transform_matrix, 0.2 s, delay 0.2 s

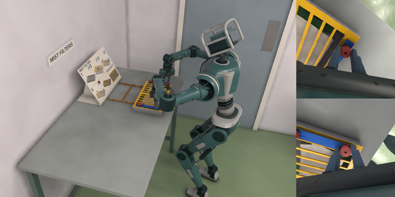R 426 -21 64, 1 -1 -100, -67 -74 0, 26. L 339 292 67, 0 1 -100, -58 81 1, 25. Base. Camera -371 1617 1171, 41 -71 -57, -86 -52 2
right matrix: 0.740 -0.673 0.006 0.426 -0.673 -0.740 -0.010 -0.021 0.012 0.003 -1.000 0.064; gripper: 0.026
left matrix: -0.814 -0.581 -0.003 0.339 -0.581 0.814 0.008 0.292 -0.002 0.008 -1.000 0.067; gripper: 0.025
base: 0.000 0.000 0.000

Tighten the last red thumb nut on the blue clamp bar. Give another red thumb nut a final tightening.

right matrix: 0.741 -0.672 0.005 0.426 -0.672 -0.741 -0.009 -0.020 0.010 0.004 -1.000 0.064; gripper: 0.016
left matrix: -0.954 0.300 -0.014 0.340 0.300 0.954 0.010 0.292 0.017 0.005 -1.000 0.068; gripper: 0.016
